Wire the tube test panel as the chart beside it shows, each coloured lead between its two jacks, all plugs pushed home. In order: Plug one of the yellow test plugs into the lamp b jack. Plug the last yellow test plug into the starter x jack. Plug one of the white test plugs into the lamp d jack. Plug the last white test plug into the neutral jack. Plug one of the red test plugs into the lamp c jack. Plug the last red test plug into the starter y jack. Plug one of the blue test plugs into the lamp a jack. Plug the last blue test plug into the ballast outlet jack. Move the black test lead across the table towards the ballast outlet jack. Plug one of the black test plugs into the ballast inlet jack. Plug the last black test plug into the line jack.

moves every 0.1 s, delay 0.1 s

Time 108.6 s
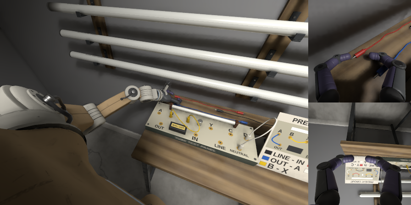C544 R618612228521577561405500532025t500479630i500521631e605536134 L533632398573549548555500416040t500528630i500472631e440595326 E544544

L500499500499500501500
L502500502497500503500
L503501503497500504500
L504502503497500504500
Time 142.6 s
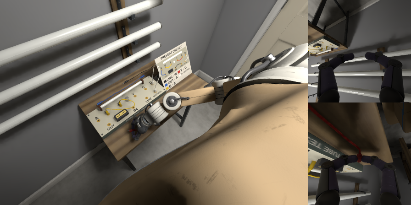C556 R472663319448585503512511401006t500488630i500511630e566593325 L381609236481576562404500470024t500521630i500480630e390530142 E458556

R501470551525485483500t500511493i500483489
R502474551524485482500t500513492i500481487
R503479549523485481500t500514491i500479485
R505484547523486480500t500515490i500477483
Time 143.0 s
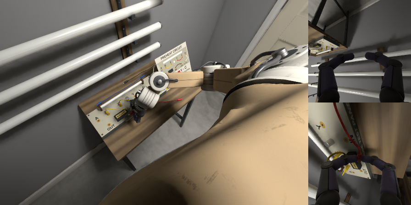C556 R473653340465590524537537415006t500488630i500511630e555586335 L381609236481576562404500470024t500521630i500480630e391530142 E458556

R506489546523485477500t500516489i500476482
R507492548523485474500
R509496547522485473500
R512498544521485472500
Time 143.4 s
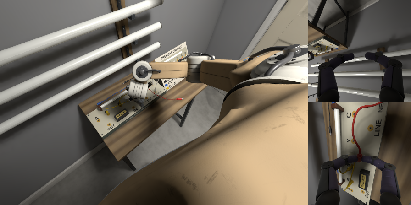C556 R476649359486587547566544438006t500488630i500511630e541580339 L381609236481577562404500470024t500521630i500480630e391530142 E458556

R515500542520485470500
R516502540519486469500
R518505538518487470500
R519507535517488471500
